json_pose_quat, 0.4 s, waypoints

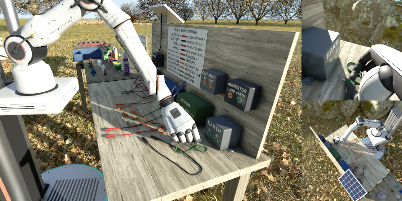R 751 -170 6, 41 10 -91, 22 -97 0, 0, tips 25 53 154, 27 78 156, 9 63 90, -14 59 81, -31 59 73. Base. Camera 520 -806 495, 6 91 -42, 100 -7 0
{"arm": {"position": [0.751, -0.170, 0.006], "rotation": [0.025, -0.971, -0.110, -0.213], "gripper": 0.000, "thumb": [0.025, 0.053, 0.154], "index": [0.027, 0.078, 0.156], "middle": [0.009, 0.063, 0.090], "ring": [-0.014, 0.059, 0.081], "little": [-0.031, 0.059, 0.073]}, "base": [0.000, 0.000, 0.000]}

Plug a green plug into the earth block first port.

{"arm": {"position": [0.731, -0.193, 0.029], "rotation": [0.039, -0.973, -0.106, -0.200], "thumb": [0.027, 0.063, 0.149], "index": [0.028, 0.068, 0.150], "middle": [0.009, 0.064, 0.089], "ring": [-0.015, 0.061, 0.078], "little": [-0.031, 0.059, 0.072]}}
